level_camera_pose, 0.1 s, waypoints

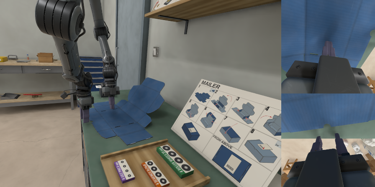R -267 367 717, 0 100 0, 57 0 -82, 40. L -151 352 858, 13 97 -20, -85 0 -52, 0. Base. Camera 395, 2 29 96, 100 -6 0
R433592429500600500557500418040 L462588465513597480415500448000 B500500500

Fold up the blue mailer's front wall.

R433592429501600501558500419040 L463590463513597480415500447000
